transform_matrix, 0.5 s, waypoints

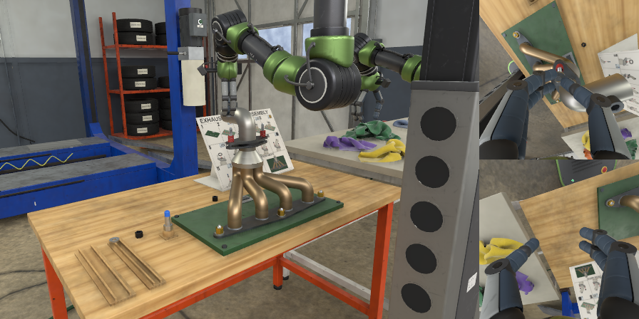R 290 -300 282, 0 0 -100, 18 98 0, 62, tips 0 -40 145, 12 39 146, -12 39 147. L 443 190 332, 2 -1 -100, 87 -50 2, 6, tips 0 11 146, 12 -12 148, -12 -13 147. Base. Camera -403 813 453, 76 -60 -25, -62 -78 -1
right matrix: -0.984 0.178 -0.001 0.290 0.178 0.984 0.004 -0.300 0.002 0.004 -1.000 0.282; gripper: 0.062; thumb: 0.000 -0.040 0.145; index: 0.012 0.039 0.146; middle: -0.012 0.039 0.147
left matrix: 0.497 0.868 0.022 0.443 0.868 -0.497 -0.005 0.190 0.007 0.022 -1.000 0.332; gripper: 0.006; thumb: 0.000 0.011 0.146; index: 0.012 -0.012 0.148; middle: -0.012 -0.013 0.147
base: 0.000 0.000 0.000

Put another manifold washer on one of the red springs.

right matrix: -0.984 0.179 0.001 0.290 0.179 0.984 0.005 -0.299 0.000 0.005 -1.000 0.282; gripper: 0.063; index: 0.012 0.039 0.147
left matrix: 0.501 0.865 0.021 0.443 0.866 -0.501 -0.014 0.182 -0.001 0.026 -1.000 0.335; gripper: 0.000; thumb: 0.000 0.001 0.142; index: 0.012 -0.002 0.144; middle: -0.012 -0.006 0.145
